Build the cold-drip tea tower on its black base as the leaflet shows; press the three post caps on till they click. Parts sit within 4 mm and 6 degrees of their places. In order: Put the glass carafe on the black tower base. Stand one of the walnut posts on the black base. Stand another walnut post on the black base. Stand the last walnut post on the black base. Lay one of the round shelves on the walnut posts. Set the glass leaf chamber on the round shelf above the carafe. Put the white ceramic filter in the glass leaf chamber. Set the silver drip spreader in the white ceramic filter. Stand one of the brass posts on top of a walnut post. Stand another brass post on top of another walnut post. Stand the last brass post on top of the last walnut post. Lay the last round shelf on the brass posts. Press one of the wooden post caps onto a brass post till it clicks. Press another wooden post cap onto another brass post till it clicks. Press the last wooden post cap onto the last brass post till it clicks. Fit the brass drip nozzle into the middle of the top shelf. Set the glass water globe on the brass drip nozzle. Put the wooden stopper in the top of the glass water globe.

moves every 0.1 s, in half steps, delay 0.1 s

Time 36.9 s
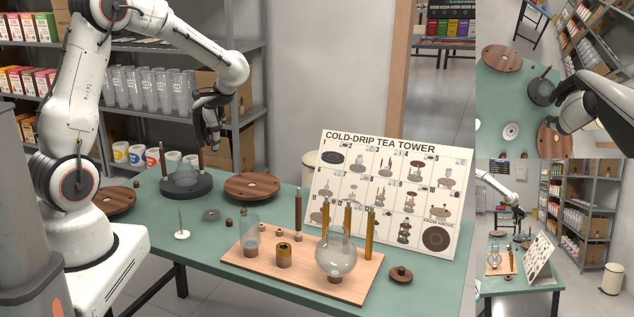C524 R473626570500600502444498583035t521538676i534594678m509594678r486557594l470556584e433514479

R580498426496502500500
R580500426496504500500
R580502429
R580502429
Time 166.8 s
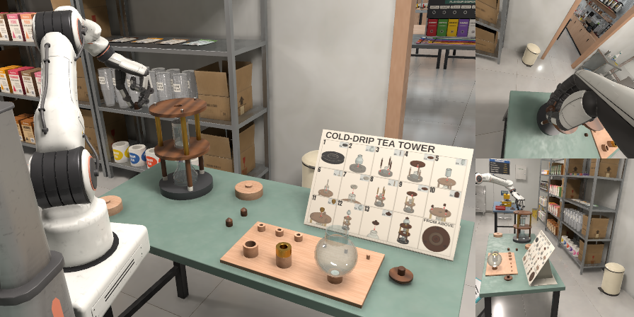C524 R404604631500600499589500546010t522550677i534583678m508579677r486561579l469559572e396529511

R594448489502492501500
R601462489503490499500
R605474489501490498500
R607484490500492500500
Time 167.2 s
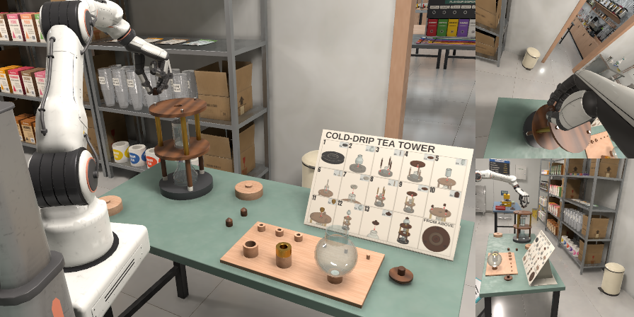C524 R424593630500600499585501552010t522550677i534583678m508579677r486561579l469559572e404524505

R605494489500492500500
R603502490501492498500
R590508492501492498500
R567514492
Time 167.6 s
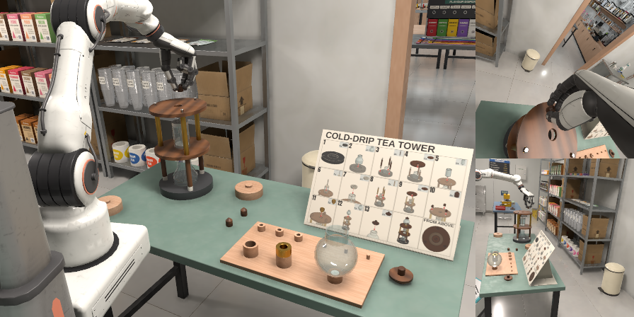C524 R447592628499600499582501558010t522550677i534583678m508579677r486561579l469559572e413522503

R542516494503498499500
R518508497
R504500498
hold
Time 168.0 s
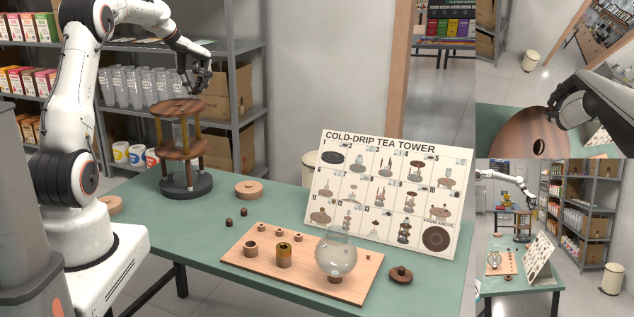C524 R457595627499600499580501560010t522550677i534583678m508579677r486561579l469559572e416522502

hold
hold
R498500496501500498500
R497504494502500497500t501518494m500493497
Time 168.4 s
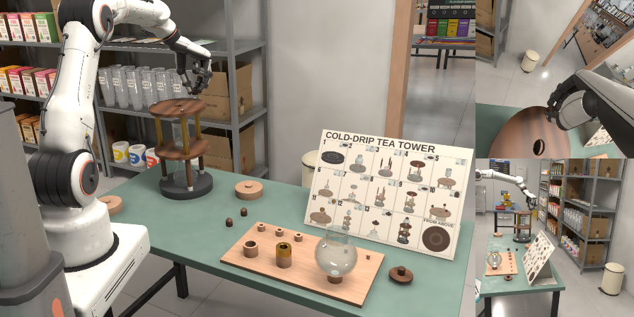C524 R457595627500600500580500560010t522550677i534583678m508579677r486561579l469559572e416522502

R496510495
R498516496
R501520498
R501516498
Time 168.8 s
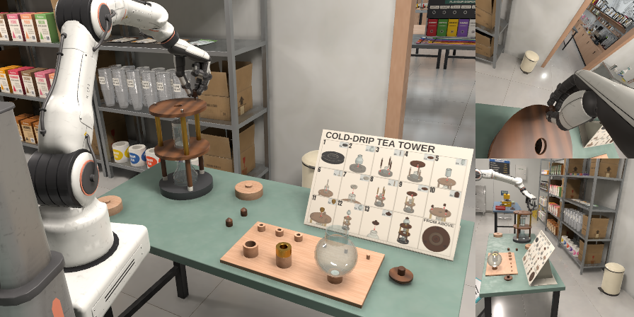C524 R456597627501600500580499560010t522550677i534583678m509579677r486561579l469559572e416522501

R501508498
hold
hold
R499504497t501522492i497487495m500491496l500500501
R499510497t502532487i496482493m499487493
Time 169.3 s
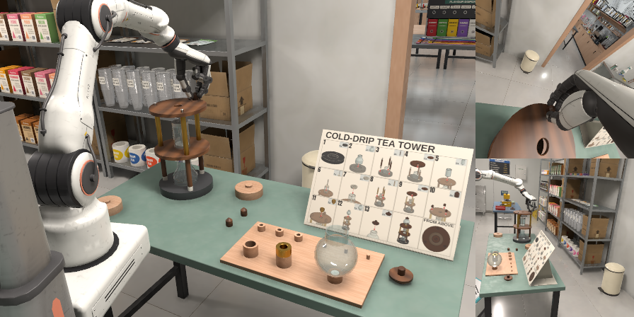C524 R457600627501600500580499560010t522550677i534583678m509579677r486561579l469559572e416522501

R499514497t503533487m499486494
R501518498500500500500i497481493m499486494l501500500
R502522497
R500526496
